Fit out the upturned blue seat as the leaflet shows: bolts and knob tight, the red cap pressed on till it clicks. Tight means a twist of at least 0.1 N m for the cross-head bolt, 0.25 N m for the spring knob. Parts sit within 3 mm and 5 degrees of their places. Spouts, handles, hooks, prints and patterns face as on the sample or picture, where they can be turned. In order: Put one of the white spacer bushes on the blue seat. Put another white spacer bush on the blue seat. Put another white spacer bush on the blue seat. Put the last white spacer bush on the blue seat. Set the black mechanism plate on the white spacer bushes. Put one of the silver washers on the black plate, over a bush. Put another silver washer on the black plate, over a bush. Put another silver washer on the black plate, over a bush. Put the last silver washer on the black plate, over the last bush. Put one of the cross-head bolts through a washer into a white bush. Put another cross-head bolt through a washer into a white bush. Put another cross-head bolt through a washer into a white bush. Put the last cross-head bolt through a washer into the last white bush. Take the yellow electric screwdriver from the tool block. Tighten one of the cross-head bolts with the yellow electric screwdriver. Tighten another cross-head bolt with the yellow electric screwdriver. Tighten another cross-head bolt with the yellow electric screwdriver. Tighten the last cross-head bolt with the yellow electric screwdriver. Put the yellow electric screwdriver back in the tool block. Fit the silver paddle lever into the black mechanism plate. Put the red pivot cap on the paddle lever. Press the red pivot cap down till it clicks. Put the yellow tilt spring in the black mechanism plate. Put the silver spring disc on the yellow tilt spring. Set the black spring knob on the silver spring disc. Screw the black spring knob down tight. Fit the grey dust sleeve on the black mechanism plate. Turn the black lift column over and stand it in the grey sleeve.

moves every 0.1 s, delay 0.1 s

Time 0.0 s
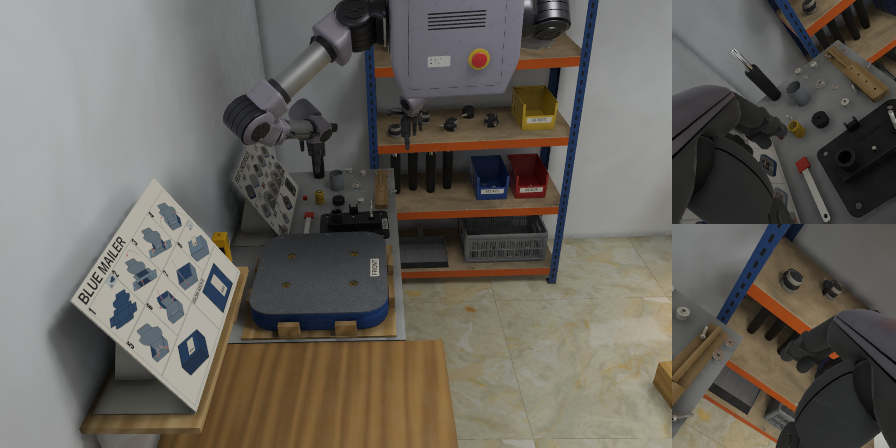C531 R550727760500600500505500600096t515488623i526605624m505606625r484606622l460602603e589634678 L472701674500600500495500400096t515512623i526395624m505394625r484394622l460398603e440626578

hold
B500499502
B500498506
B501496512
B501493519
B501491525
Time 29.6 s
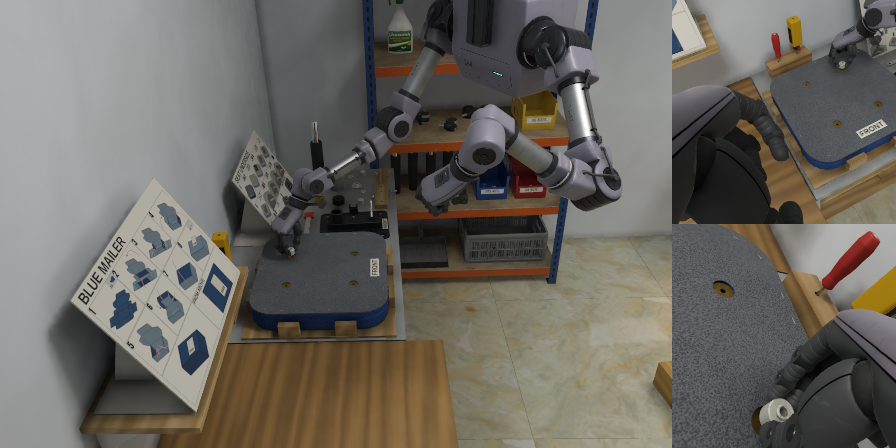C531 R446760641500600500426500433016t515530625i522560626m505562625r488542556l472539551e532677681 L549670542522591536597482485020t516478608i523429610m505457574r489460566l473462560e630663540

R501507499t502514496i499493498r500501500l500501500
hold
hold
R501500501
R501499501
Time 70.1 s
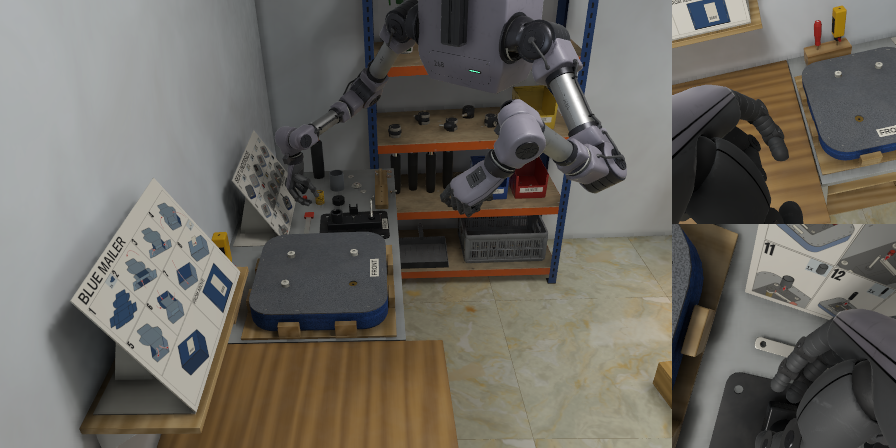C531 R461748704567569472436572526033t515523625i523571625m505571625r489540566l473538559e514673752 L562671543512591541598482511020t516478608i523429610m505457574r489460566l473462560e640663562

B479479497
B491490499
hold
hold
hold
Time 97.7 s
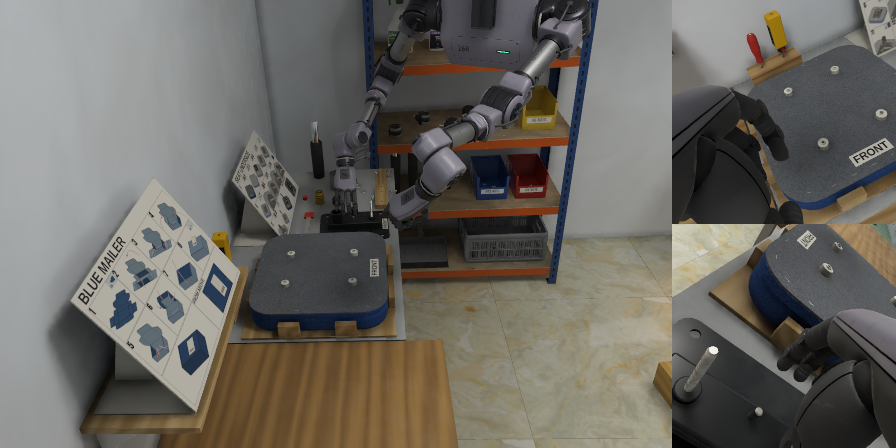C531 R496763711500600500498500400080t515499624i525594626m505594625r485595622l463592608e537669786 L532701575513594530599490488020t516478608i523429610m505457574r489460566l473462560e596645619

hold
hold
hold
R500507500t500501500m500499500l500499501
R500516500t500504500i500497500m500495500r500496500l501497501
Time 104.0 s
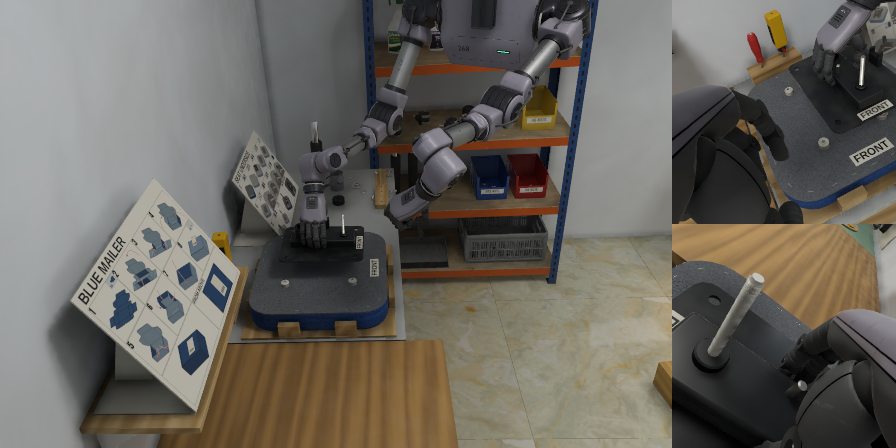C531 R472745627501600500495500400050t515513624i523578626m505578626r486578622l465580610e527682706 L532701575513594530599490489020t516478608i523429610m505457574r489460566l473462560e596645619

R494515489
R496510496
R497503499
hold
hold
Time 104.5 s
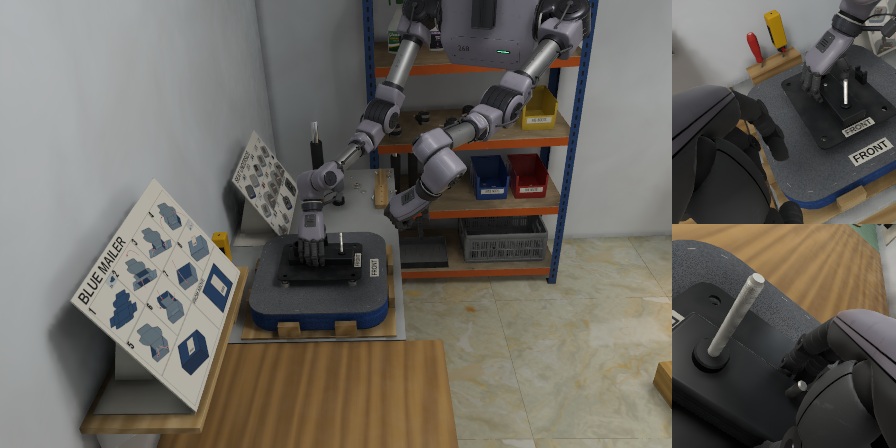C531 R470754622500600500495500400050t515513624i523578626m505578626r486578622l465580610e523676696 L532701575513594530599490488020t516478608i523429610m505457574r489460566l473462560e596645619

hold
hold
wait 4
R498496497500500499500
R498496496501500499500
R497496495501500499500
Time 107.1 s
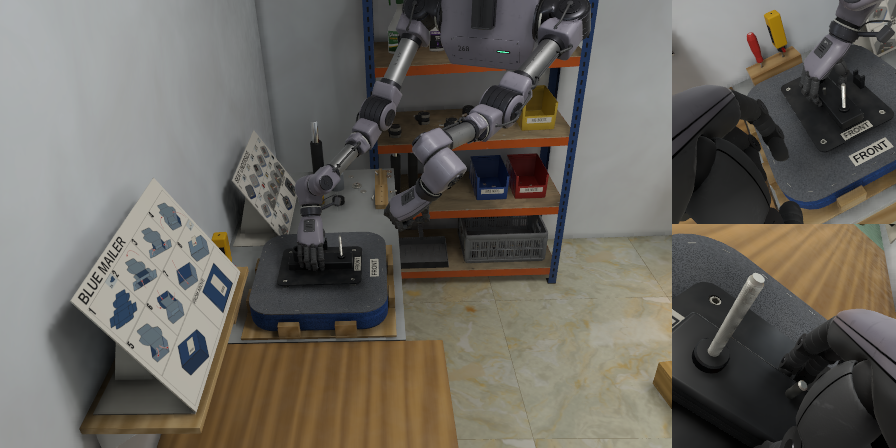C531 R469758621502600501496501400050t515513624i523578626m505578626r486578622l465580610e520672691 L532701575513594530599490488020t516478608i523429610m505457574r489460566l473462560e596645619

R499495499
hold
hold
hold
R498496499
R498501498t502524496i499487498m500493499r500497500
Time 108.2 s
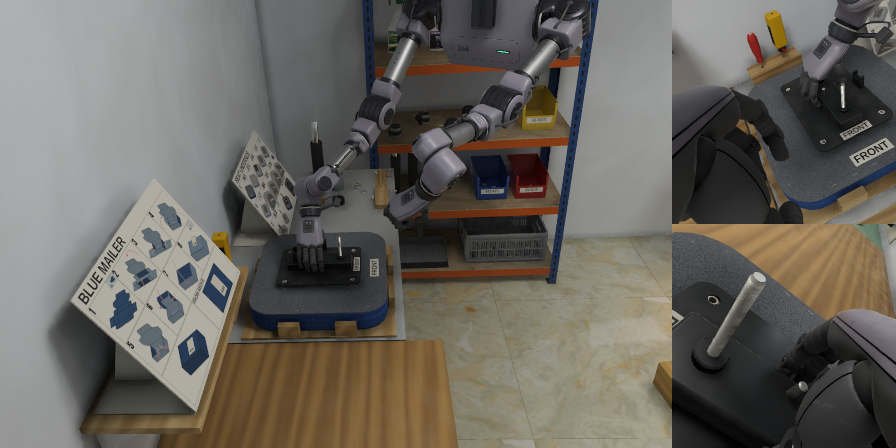C531 R469758620502600500496500400054t515510624i523579626m505579626r486579622l465581610e520670690 L532701575513594530599490488020t516478608i523429610m505457574r489460566l473462560e596644619

Rt500497500i500505500m500505500r500505500l500502501
Rt500494500i501507500m500510500r499508500l499505499
Rt500493500i501509500m500514500r499510500l498508498
Rt500493500i501510500m500518499r499511500l497512496
Rt500497500i501506500m500515499r499506500l498508497
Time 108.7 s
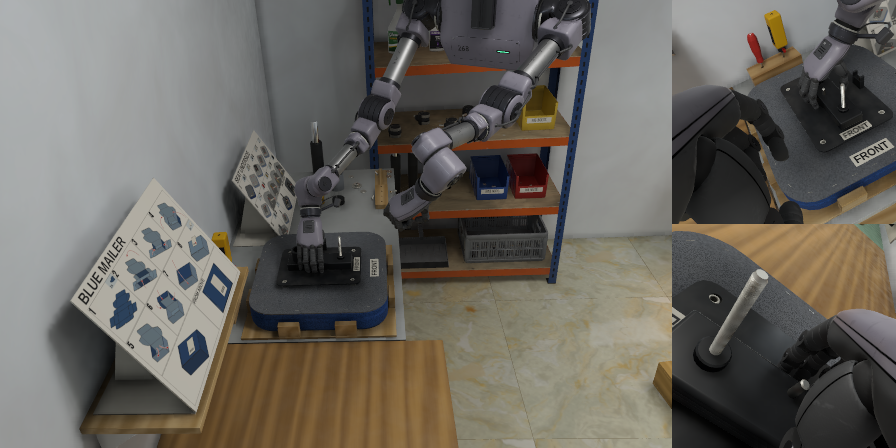C531 R469758620502600500496501400067t515505625i524587626m505587625r486587622l464587609e520670690 L532701575513594530599490488020t516478608i523429610m505457574r489460566l473462560e596644619

Ri500502500m500510499r500502500l499505498
R500500500r500499500l500501500
Ri500499500m500501500r500498500
Rm500496501l500498501
Rm500493501l500498501
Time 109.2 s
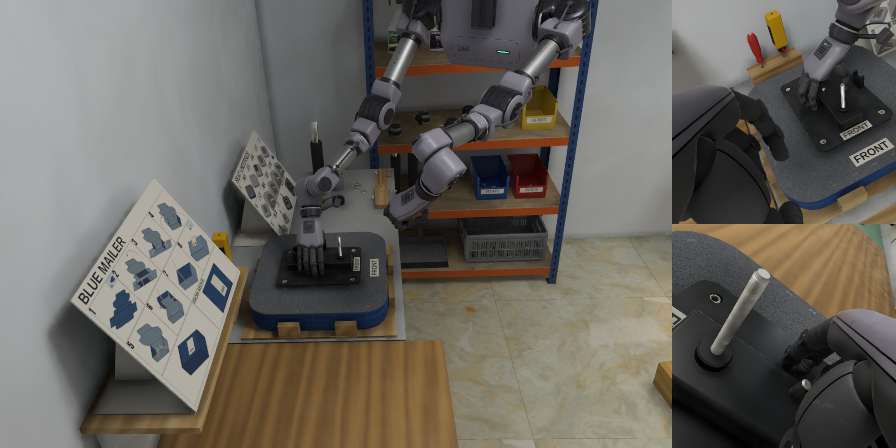C531 R469759620502600501496501400080t515502625i525592626m505602624r485592622l462595607e520670690 L532701575513594530599490488020t516478608i523429610m505457574r489460566l473462560e596645619

Rm500492501
Rm500493501l500498501
Rl500498501
Rm500496500l500498501
hold
R500498500
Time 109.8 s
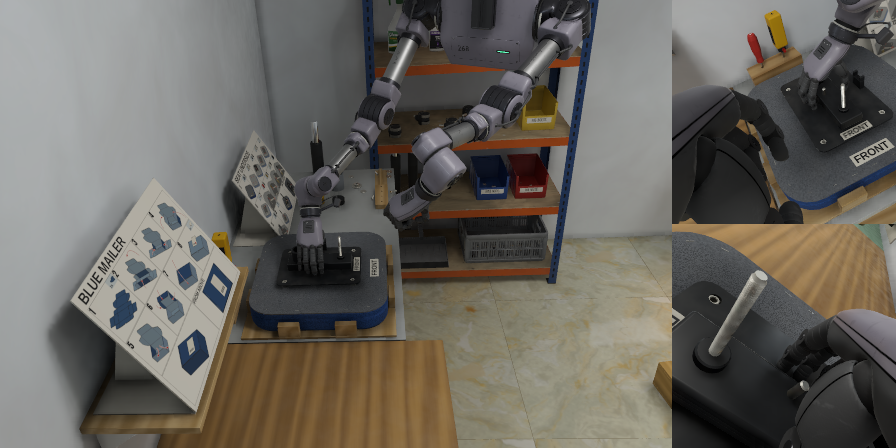C531 R469758620502600500496500400075t515502625i525592626m505593625r485592622l462592608e520670690 L532701575513594530599490488020t516478608i523429610m505457574r489460566l473462560e596644619

R500493500
R500484500m500501500
R500476500m500501500
R501468503
R504460507
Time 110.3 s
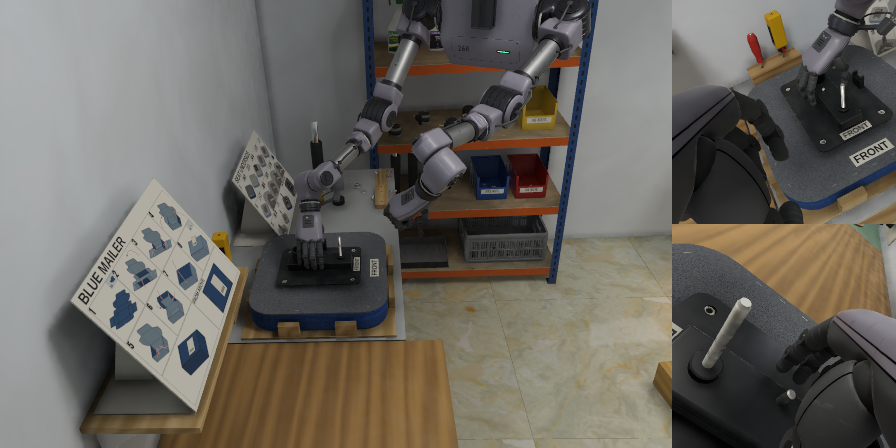C531 R469752620502600501496501400075t515502625i525592626m505592625r485592622l463591608e522674694 L532701575513594530599490488020t516478608i523429610m505457574r489460566l473462560e596644619

R507458514
R509462519500500500500
R510468519
R509476516
R506484510
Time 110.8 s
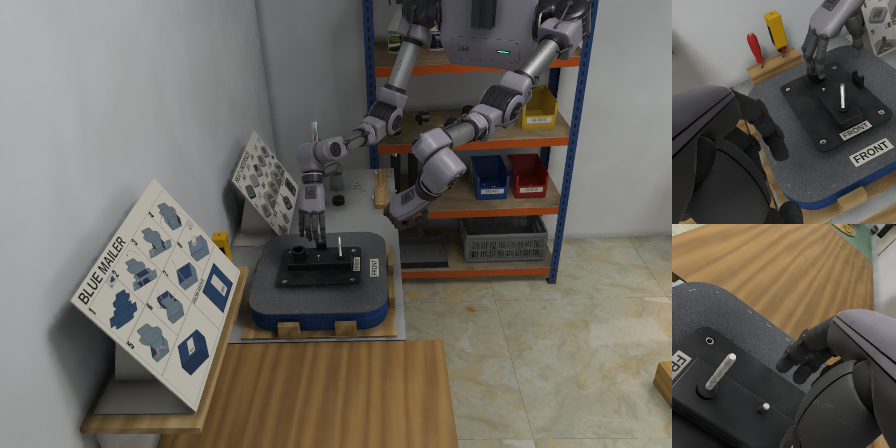C531 R473732627501600500496501400075t515502625i525592626m505592625r485592622l463591608e527683708 L532701575513594530599490488020t516478608i523429610m505457574r489460566l473462560e596644619

R502493505
hold
R500500500500500500500
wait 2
Rm500499500
Rt500497500i500504500m500486497r501493499l500498501
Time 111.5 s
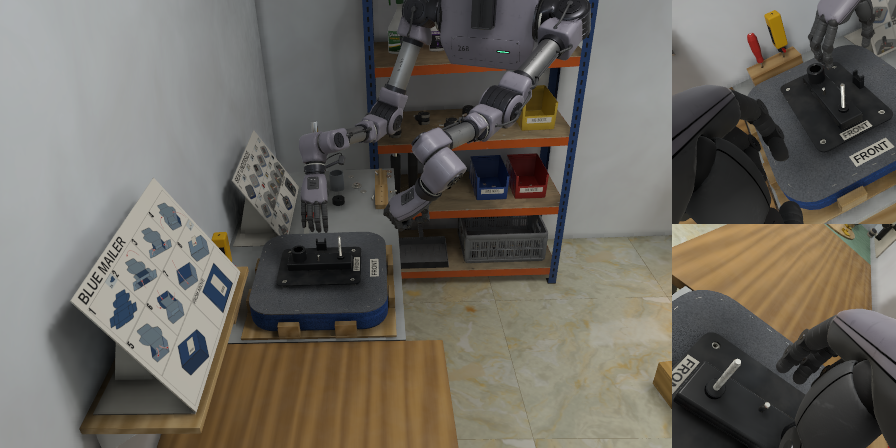C531 R474728630502600501496501400075t515502625i525592626m505592625r485592622l463591608e528684712 L532701575513594530599490488020t516478608i523429610m505457574r489460566l473462560e596645619

Rt500492500i501509500m500468484r503469490l504480503
Rt500488499i501511499m500456461r504451467l509454490
Rt501489498i501508498m500468456r503459450l510449464
Ri500504499m500485468l505469450
Rt500497499l501493465
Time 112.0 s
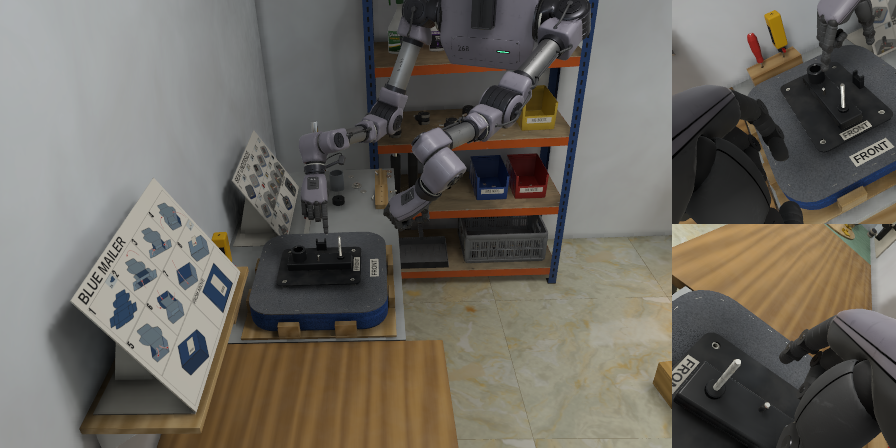C531 R474728630502600501496501400069t515490624i526603625m505547589r489543590l472545598e528684712 L532701575513594530599490488020t516478608i523429610m505457574r489460566l473462560e596645619

Rm500499495r500499493l499502484
Rm500500498r500501495
hold
Rl500500499 B497499496
B491496485
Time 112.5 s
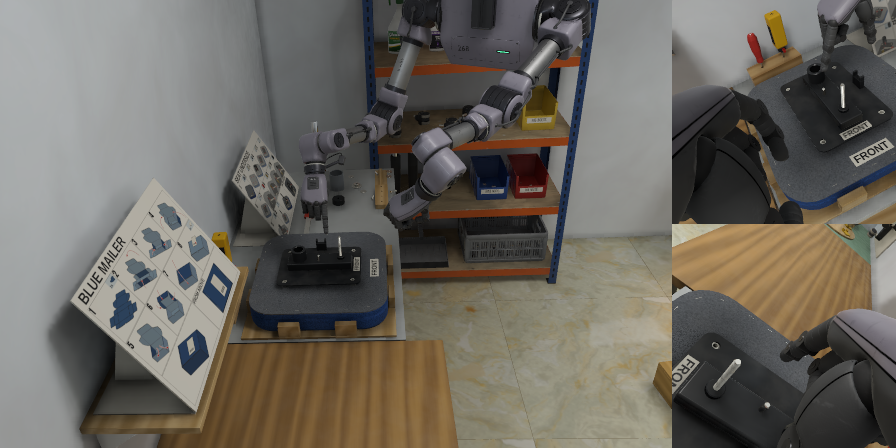C531 R474728630502600500496501400072t515487623i526605625m505543574r489540566l473537560e528684712 L532701575513594530599490488020t516478608i523429610m505457574r489460566l473462560e596645619

B481492471
R499501503 B472489457
B464486445
B458484435
B453483429
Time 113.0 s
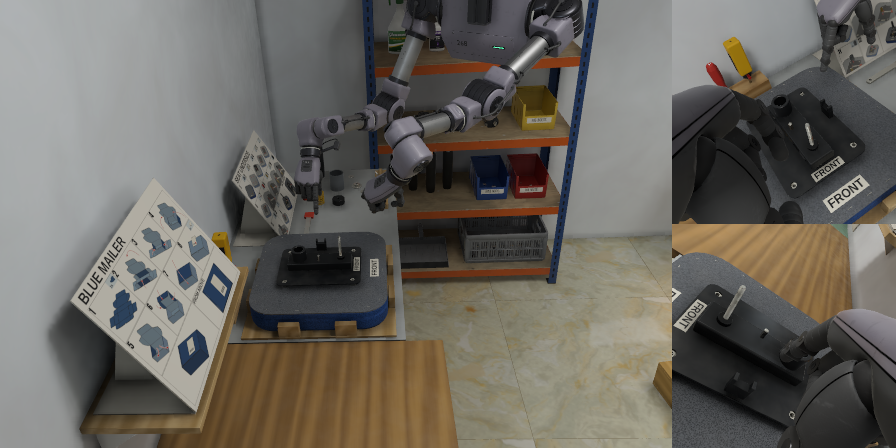C531 R468728659502600500484500401072t515487623i526605625m505543574r489540566l473537560e531684734 L519701597517594528597490476020t516478608i523429610m505457574r489460566l473462560e588644633

B451483426
B452483427
B454484429
B459485437
B465487446
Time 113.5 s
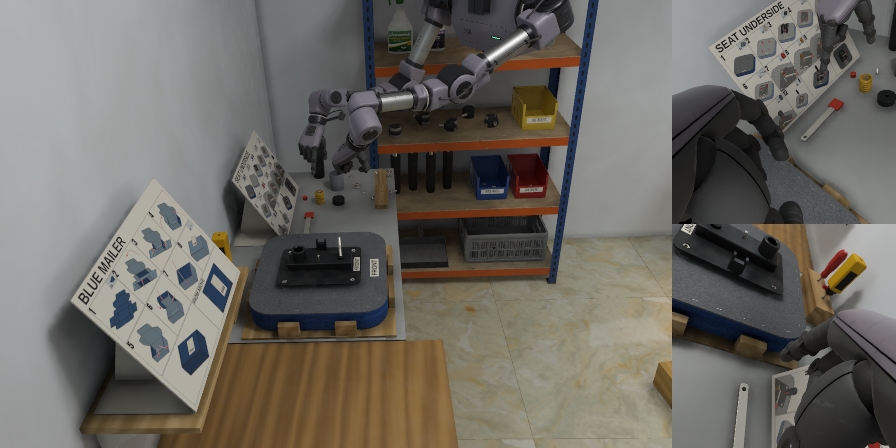C531 R468728726502600500458501409072t515487623i526605625m505543574r489540566l473537560e549684781 L500701653524594523587489451020t516478608i523429610m505457574r489460566l473462560e576644668

B473490457
B481493469
B490496485
hold
hold
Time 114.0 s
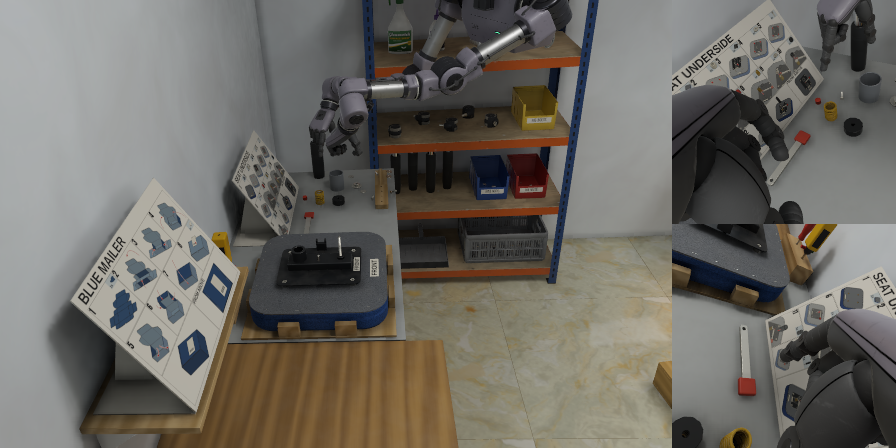C531 R476728760502600499445500416072t515487623i526605625m505543574r489540566l473537560e563684803 L497701684527594519579489439020t516478608i523429610m505457574r489460566l473462560e574644688

hold
hold
hold
hold
hold
R509500505t500507502i500496501
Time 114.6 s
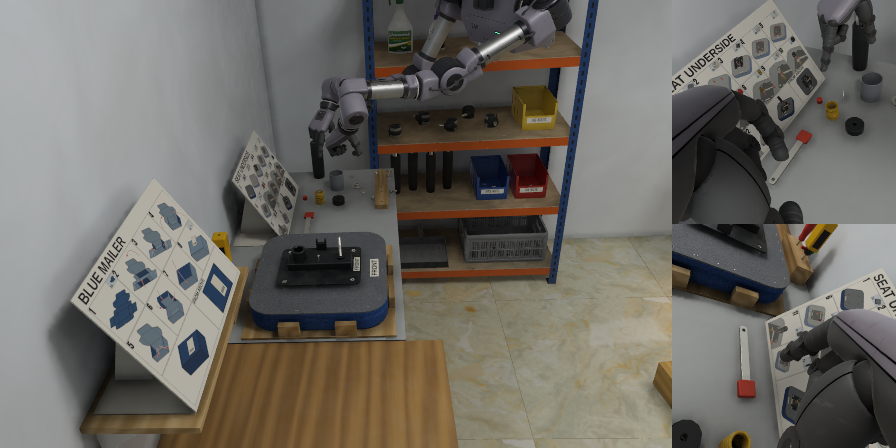C531 R475728759502600500445501416072t515487623i526605625m505543574r489540566l473537560e563684802 L497701683527594519579490440020t516478608i523429610m505457574r489460566l473462560e574645687

R518500510t500511502i499493501
R527503516t500513501i499491500
R531506519t500512498i499490500
R530518518500500501500t500510494i499490497
R525531515t500510490i499490493
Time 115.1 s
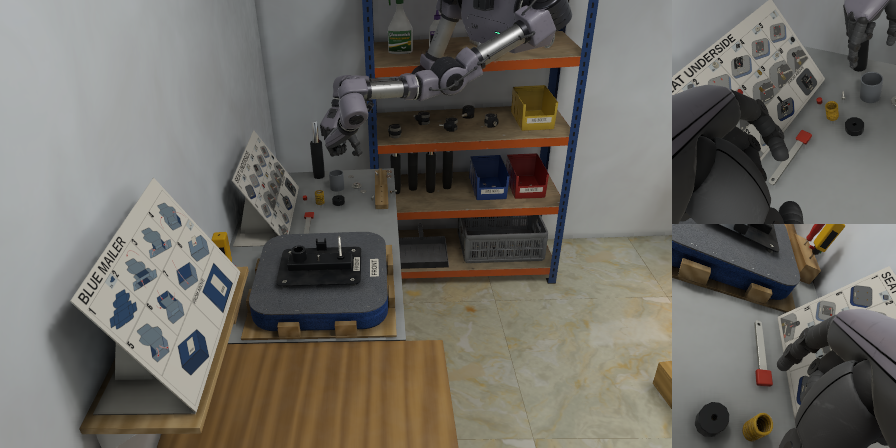C531 R486729765501600500445500416052t515502624i525594626m505543574r489540566l473537560e573688811 L497701683527594519579490440020t516478608i523429610m505457574r489460566l473462560e574644687

R520540512t500510487i499490488
R516544511t500510489i499491487
R515545510t500509493i499491491
R515544509t500503498i500496496
R515542509t500503499i500497499
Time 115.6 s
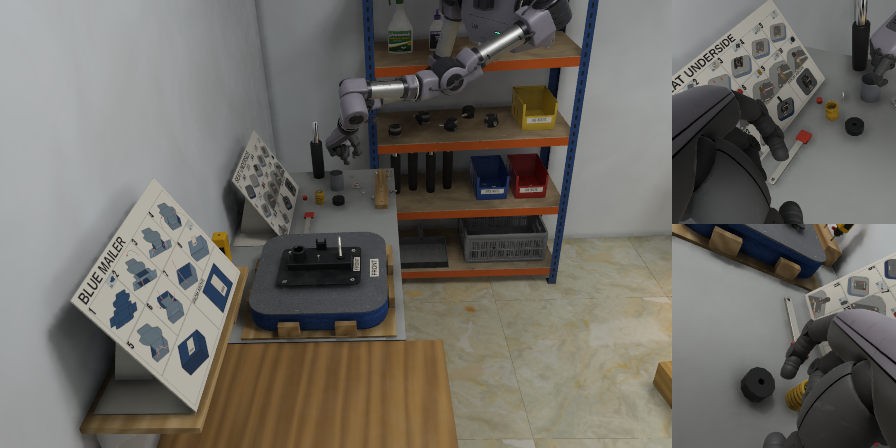C531 R497752772501600500445500416026t515519608i524575610m505543574r489540566l473537560e584690816 L497701683527594519579490440020t516478608i523429610m505457574r489460566l473462560e574644687

R514540508t500501500
R512535508t501506499i500495499m500500499r500500499l500500499
R509527506t500501500i500499500m500500499r500500501l500500499
R506519505501500501500t500502499i500497499r500500501
R504513503t500508498i499492497m500500498r500500498l500500498
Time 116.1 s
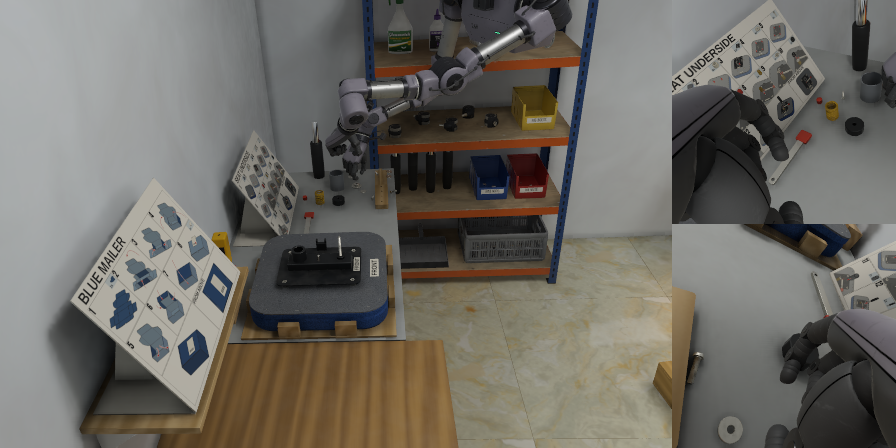C531 R504771776501600500445500416020t516522608i523572609m505543574r489540566l473537559e587691815 L497701683527594519579490440020t516478608i523429610m505457574r489460566l473462560e574645687

R502507501t500499500i500499500m500500501r500500499l500500501
Rt500497501i500502501m500500501r500500501
Rr500500501
Ri500502501r500500501
hold
hold
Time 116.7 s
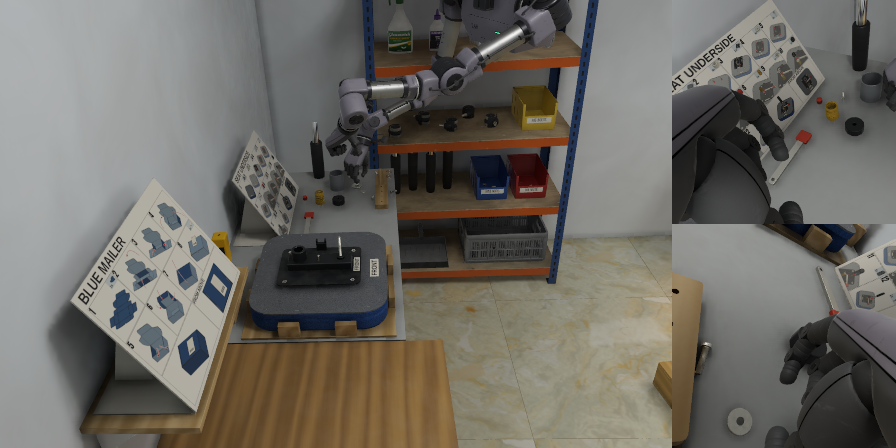C531 R505773776500600500445500416021t515522608i523571609m505543574r489540566l473537560e587691814 L497701683527594519579490440020t516478608i523429610m505457574r489460566l473462560e574645687

hold
R500500499
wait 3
R502506499t500501500i500499500
R503512499
R505518498
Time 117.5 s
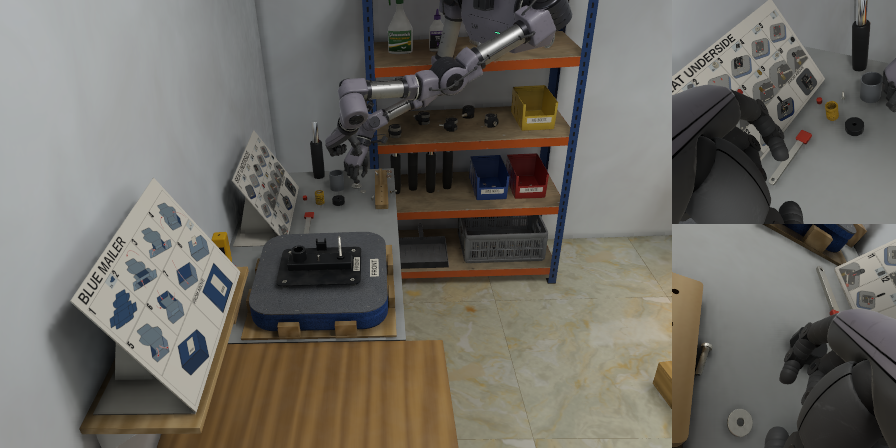C531 R505773776500600500445500416021t515521608i523571610m505543574r489540566l473537560e587691814 L497701683527594519579490440020t516478608i523429610m505457574r489460566l473462560e574644687

R505522498499499500500
R503522499
R500519500
R500514500
R500508500
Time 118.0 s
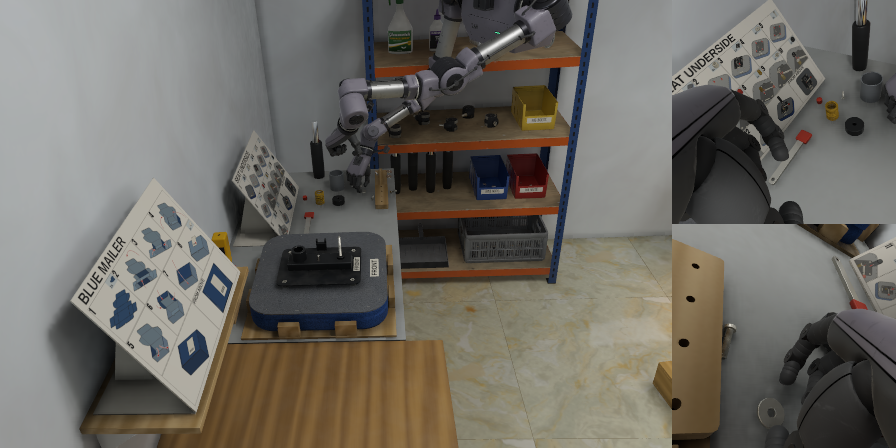C531 R507784775500600499446500416020t516522608i523571610m505543574r489540566l473537560e582690810 L497701683527594519579490440020t516478608i523429610m505457574r489460566l473462560e574645687

hold
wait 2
Rt500501500i500498500
Rt500504500i500495500
hold
Rt500504500i500495500
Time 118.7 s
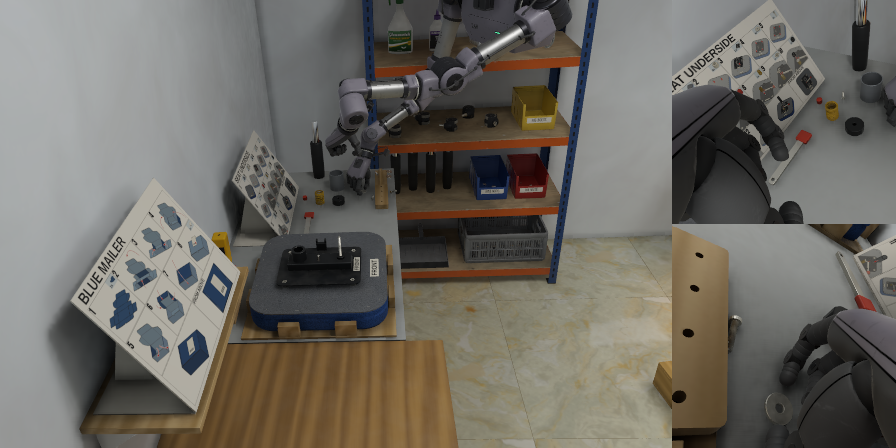C531 R506787775500600499446500416019t516523608i523569609m505543574r489540566l473537560e581690809 L497701683527594519579490440020t516478608i523429610m505457574r489460566l473462560e574645687

Ri500495500
Ri500495500
Rt500502500i500495500
Rt500503500i500495500
Rt500500499i500499500
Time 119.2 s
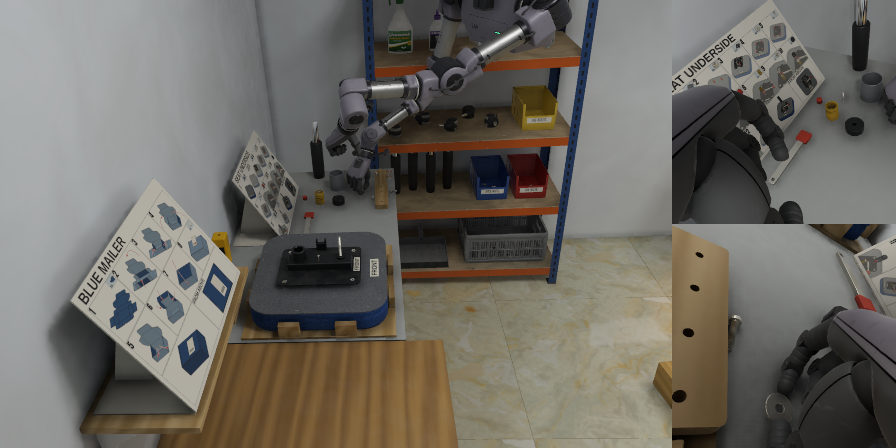C531 R506786775500600499446500416010t516527608i522561610m505543574r489540566l473537560e581690809 L497701683527594519579490440020t516478608i523429610m505457574r489460566l473462560e574644687

R501501500t501503498i500498498m500500498r500500498l500500498
R501502500i500497497m500500497r500500497
Rt501505499i500496498m500500497l500500497
Rm500500497r500500497
Rm500500497r500500497l500500498
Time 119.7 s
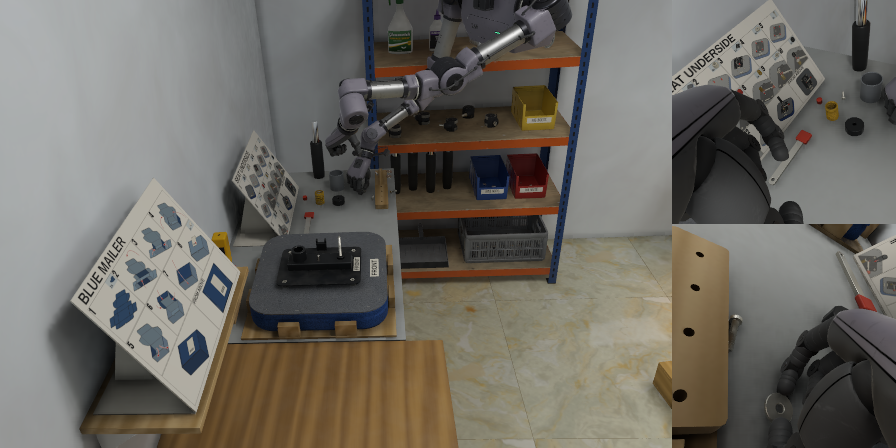C531 R507787775500600499446500416009t516528608i522561609m505544571r489540564l473538558e581690809 L497701683527594519579490440020t516478608i523429610m505457574r489460566l473462560e574644687

Rm500500497l500500498
Rm500500497r500500497l500500498
hold
Rm500500497r500501498l500501498
hold
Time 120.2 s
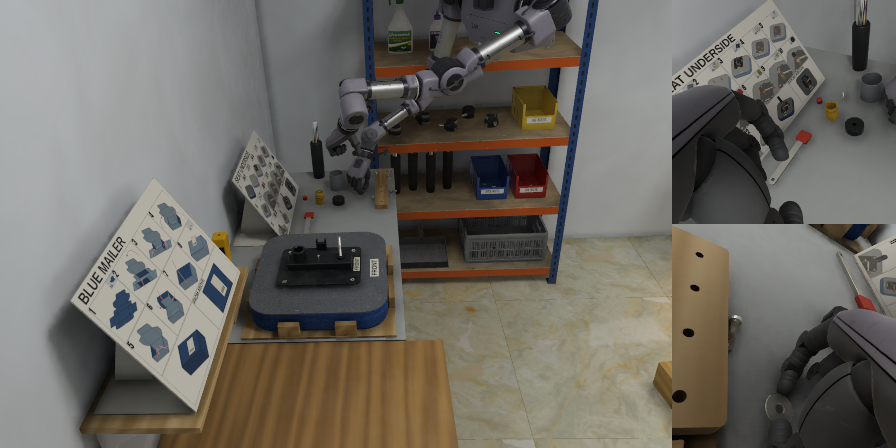C531 R507787775500600500446500416009t515528608i522560609m505544567r489540559l473538554e581690809 L497701683527594519579490440020t516478608i523429610m505457574r489460566l473462560e574645687

R500500500
R500494500m500501499r500501499l500501499
R500487500
R498478500500501500500
R495472500500503500500
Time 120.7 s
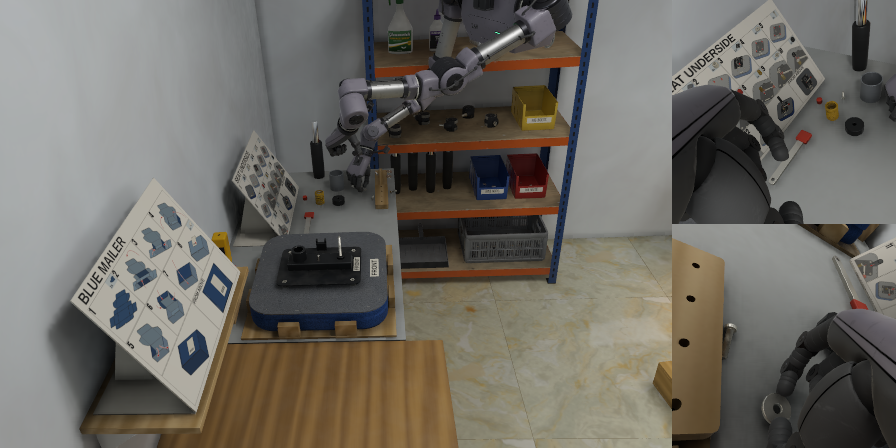C531 R507783775500600500446500416009t516528608i522560609m505545564r488542558l472539553e583690810 L497701683527594519579490440020t516478608i523429610m505457574r489460566l473462560e574645687

R489463499500505500500
R484457499500507500500
R480453499500508500500
R479453499500509500500
R477456499500510500500
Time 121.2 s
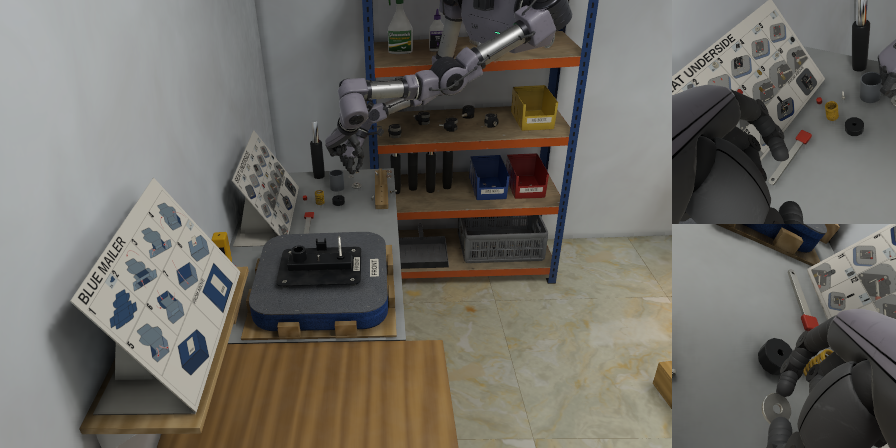C531 R499761775500600500436500423009t516528608i522560609m505545564r488542558l472539552e588691815 L497701683527594519579490440020t516478608i523429610m505457574r489460566l473462560e574644687

R472460498500512500500
R466471498501514500500
R462483498501516500500
R463493497500516500500
R466498498500515500500
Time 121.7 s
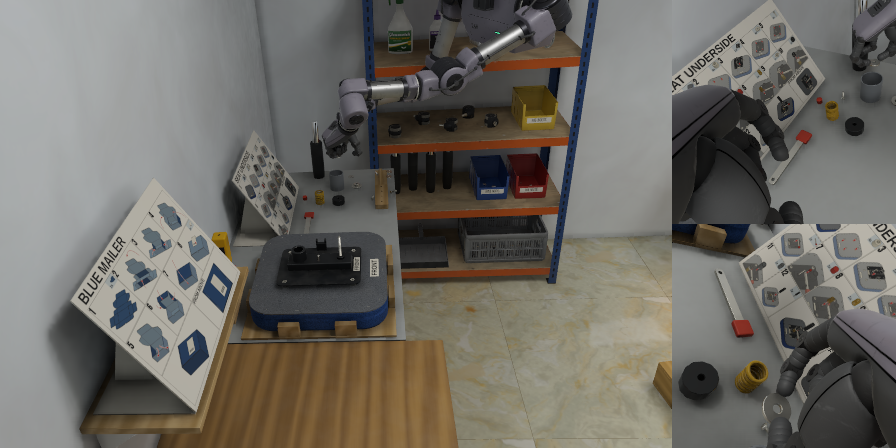C531 R482745775500600500419500441009t516528608i522560609m505545564r488542558l472539552e579689812 L497701683527594519579490440020t516478608i523429610m505457574r489460566l473462560e574645687

R473500498500512500500
R480500498500509501500
R490501499
hold
R500500500501500500500
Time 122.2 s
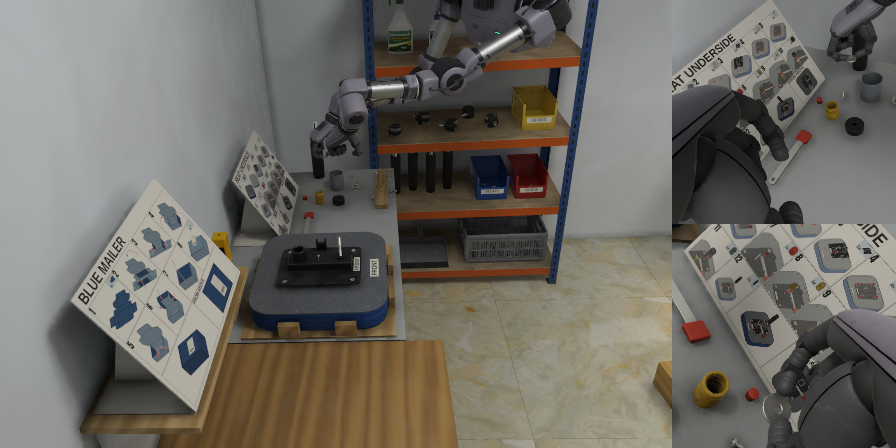C531 R471745774500600500411500455009t516528608i522560609m505545564r488542558l472539552e570687805 L497701683527594519579490440020t516478608i523429610m505457574r489460566l473462560e574645687

hold
R500500500
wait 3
R500500501
hold
hold
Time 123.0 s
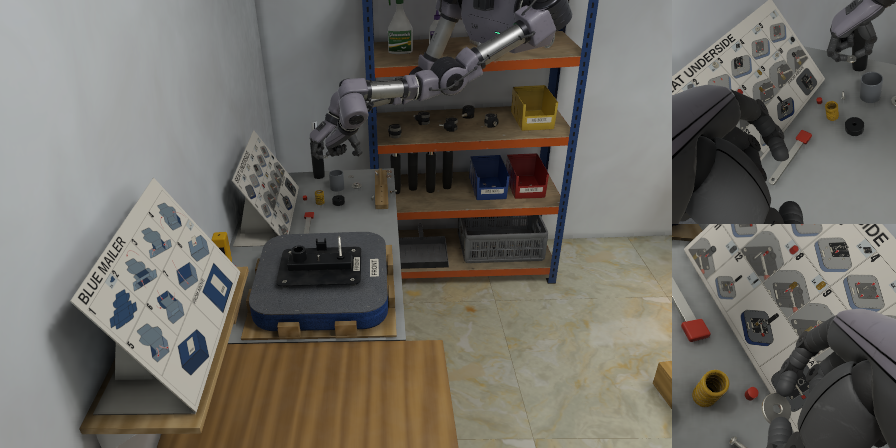C531 R471745774500600501410500455009t516528608i522560609m505545564r488542558l472539552e570687805 L497701683527594519579490440020t516478608i523429610m505457574r489460566l473462560e574644687

hold
Rt500505498 B503501504
B512502514
B524503528
B536505542
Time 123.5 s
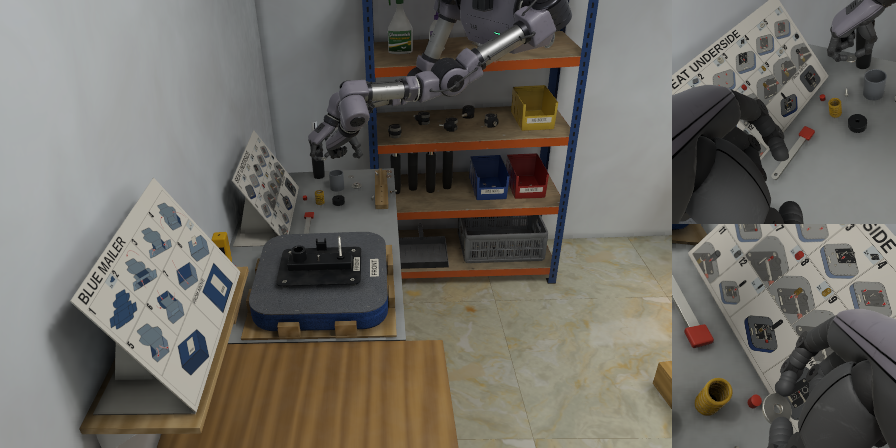C531 R470745771500600501411501454009t515529608i522560609m505545564r488542558l472539552e568687803 L497702680527594520580490441020t516478608i523429610m505457574r489460566l473462560e574645685

B546508554
B554510563
B559510569
B561511572
B562511574
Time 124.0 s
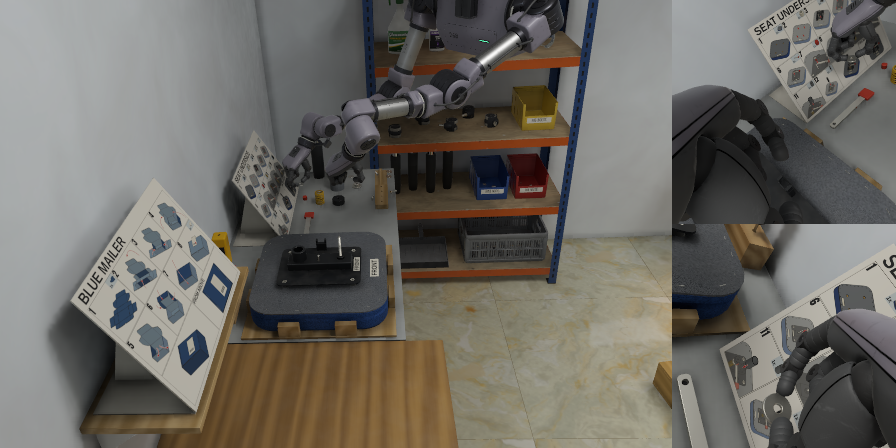C531 R450745721500600501423500437008t515529608i522560609m505545564r488542558l472539552e540687772 L495701637522595524590490459020t516478608i523429610m505457574r489460566l473462560e570645659

B559511571
B554510564
B546508555
B536506543
B525504530
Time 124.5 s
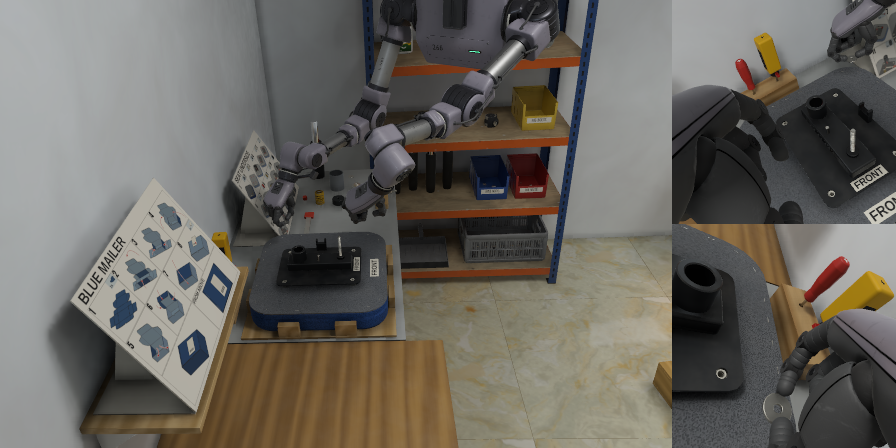C531 R441745652500600501442501419008t515529608i522560609m505545564r488542558l472539552e516687729 L507701583515594529598490484020t516478608i523429610m505457574r489460566l473462560e573645626

B512502514
hold
hold
hold
R500500498499500500500
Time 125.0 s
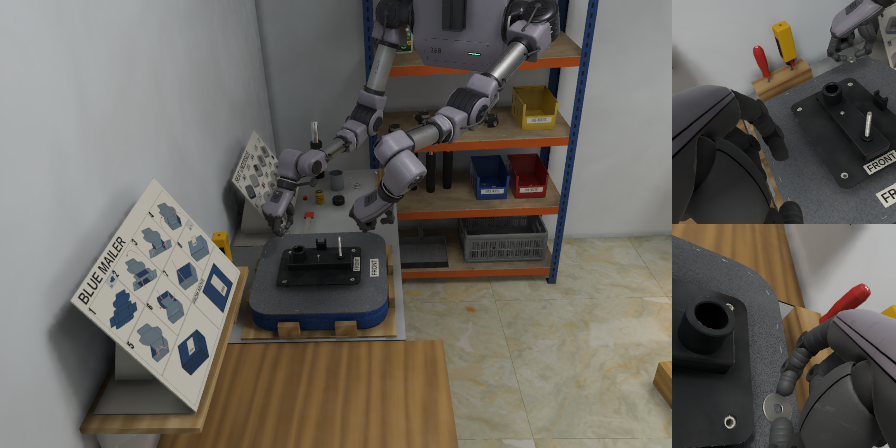C531 R442745643500600501445501416008t515529608i522560609m505545564r488542558l472539552e512687718 L510701576514594530599490487020t516478608i523429610m505457574r489460566l473462560e575645619

hold
hold
hold
R501507499
R502515499
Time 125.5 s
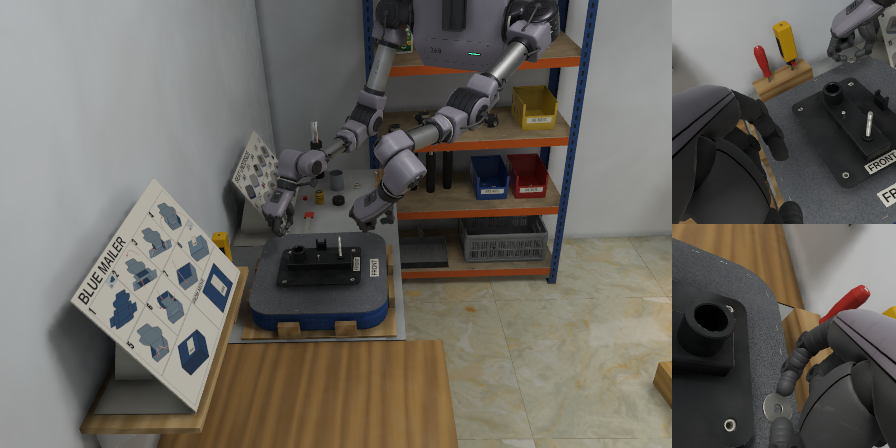C531 R442745642500600500445500416008t515529608i522560609m505545564r488542558l472539552e512687719 L510701576514594530599490488020t516478608i523429610m505457574r489460566l473462560e575645619

R502520499
R501520499
R500516499
R500511499t502505499i500495499
R500506500
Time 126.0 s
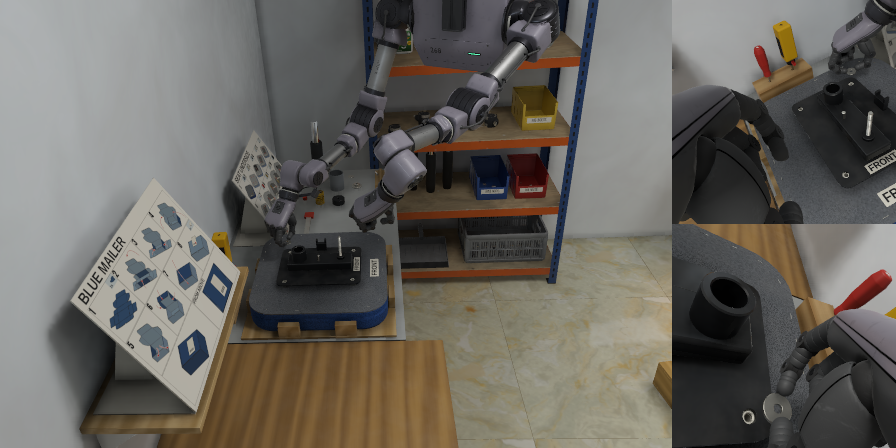C531 R442755642500600500445500416008t515529608i522560609m505545564r488542558l472539552e512687716 L510701576514594530599490488020t516478608i523429610m505457574r489460566l473462560e575645619

hold
hold
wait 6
R501504499
R502509498
R503514497
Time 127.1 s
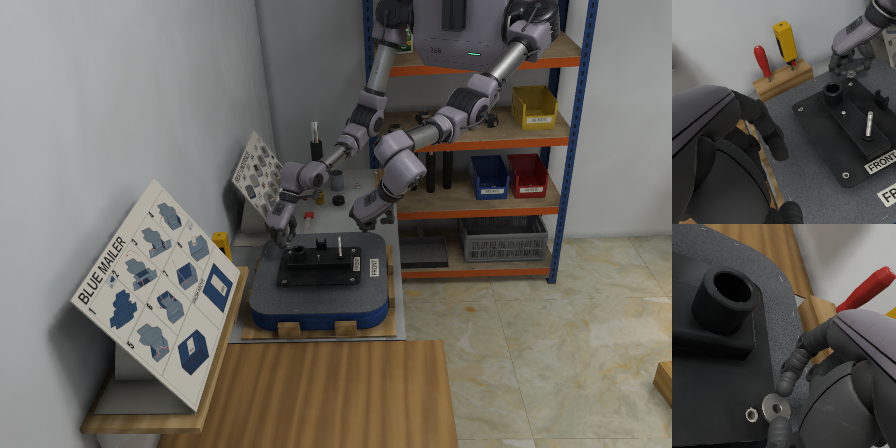C531 R443756642500600500445500416008t516529609i522560611m505545564r488542558l472539552e512686715 L510701576514594530599490488020t516478608i523429610m505457574r489460566l473462560e575644619

R503515497
R502512498
R500507500
hold
hold
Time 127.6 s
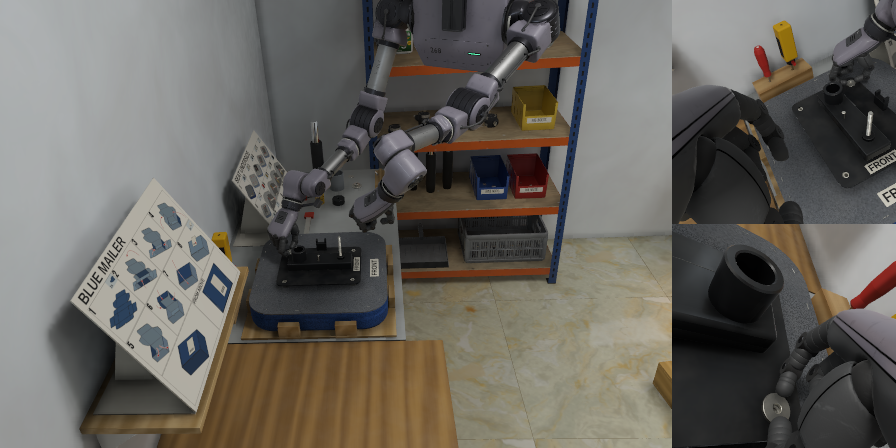C531 R444762641500600500445500416008t516529609i522560610m505545564r488542558l472539552e512686712 L510701576514594530599490488020t516478608i523429610m505457574r489460566l473462560e575645619

hold
Rt501502499i500498499
Rt500499500i500499500
Ri500501500
Rt500499500
Rt500499500i500502500
Rt500498500i500502500
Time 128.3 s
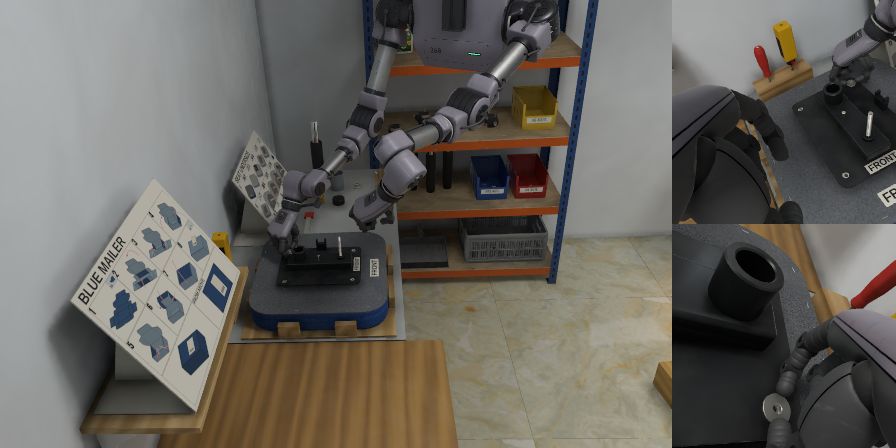C531 R444763641500600500445500416010t516528608i522560610m505545564r488542558l472539552e512686712 L510701576514594530599490488020t516478608i523429610m505457574r489460566l473462560e575645619

Rt500494500i501507500
Rt500491501i501512500m500499505r500499504l500499503
Rt500493500i501512500m500499507r500499505l500499505
Rt500497500i501509500m500499507r500498506
Rt500502500i500502500m500500506r500499505l500499504
Ri500498500m500500503
